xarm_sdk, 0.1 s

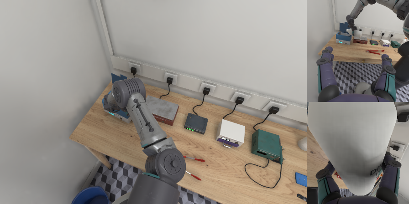R 265 -465 170, -37 -50 -78, -32 -72 61, 66, tips 0 -39 96, 8 37 97, -8 38 97. L 280 81 309, -7 -99 -14, -100 5 8, 83, tips 0 50 96, 8 -49 97, -8 -49 97. Camera 7 -68 876, 21 -54 -81, -93 -37 0
right.set_servo_cartesian([264.7, -465.0, 170.2, 141.9, 6.1, -28.9])
right.set_gripper_position(671)
right.move_thumb(0.0, -39.4, 95.7)
right.move_index(7.6, 37.4, 96.6)
right.move_middle(-7.6, 37.8, 97.0)
left.set_servo_cartesian([280.2, 81.3, 309.4, 149.5, -80.9, -63.0])
left.set_gripper_position(850)
left.move_thumb(0.0, 50.0, 96.0)
left.move_index(7.6, -49.4, 96.7)
left.move_middle(-7.6, -49.4, 96.7)

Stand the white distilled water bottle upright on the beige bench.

right.set_servo_cartesian([264.9, -464.3, 169.3, 142.2, 2.9, -28.9])
right.set_gripper_position(518)
right.move_thumb(0.0, 4.0, 83.3)
right.move_index(7.6, 1.0, 88.7)
right.move_middle(-7.6, 2.3, 90.1)
left.set_servo_cartesian([280.1, 81.5, 309.4, 149.6, -80.9, -63.1])
